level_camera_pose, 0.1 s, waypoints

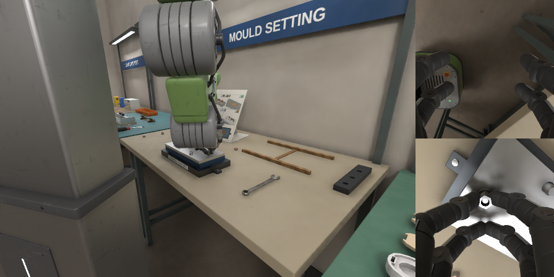R 0 252 702, 1 100 -1, -96 1 26, 6, tips 18 -10 146, 18 12 147, -18 5 145, -18 -4 145. L -624 225 946, 0 100 0, 28 0 96, 70, tips 18 43 147, 18 -43 147, -18 -43 147, -18 43 147. Base. Camera 325, -1 29 96, 100 3 0
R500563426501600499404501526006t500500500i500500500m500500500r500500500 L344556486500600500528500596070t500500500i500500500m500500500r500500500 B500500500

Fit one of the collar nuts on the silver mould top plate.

R502563424500600499445501583000t500526485i500462476m500468478r500532477 Li500499500r500499500
